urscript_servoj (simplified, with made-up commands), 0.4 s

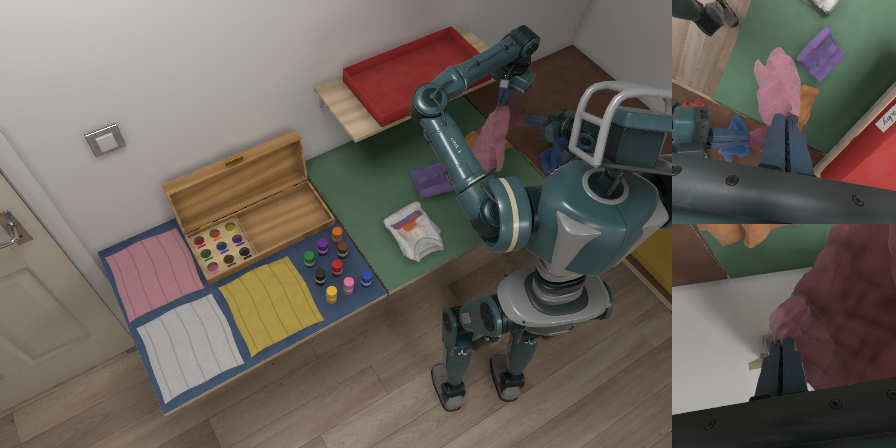R joints 21 26 -29 131 22 -72 18, 479 -81 310, 76 43 -48, -51 86 -2, 2. L joints 111 23 -87 91 109 -99 18, 447 59 446, 2 -3 -100, 79 61 0, 2. Torso joints 463. Base. Camera -598 735 1570, 53 -10 -84, -17 -99 2
right: servoj([0.3653, 0.4536, -0.5103, 2.2941, 0.3812, -1.2589, 0.3112])
right: rq_move(251)
left: servoj([1.9342, 0.4065, -1.5210, 1.5834, 1.9013, -1.7227, 0.3059])
left: rq_move(251)
set_torso([0.463])
set_base([0.000, 0.000, 0.0000])

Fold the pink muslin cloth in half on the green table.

right: servoj([0.5123, 0.5556, -0.4471, 2.2603, 0.7577, -1.4324, 0.1943])
right: rq_move(255)
left: servoj([1.9319, 0.4317, -1.5322, 1.6652, 1.9119, -1.6852, 0.2849])
left: rq_move(255)
set_base([0.000, 0.000, 0.0001])
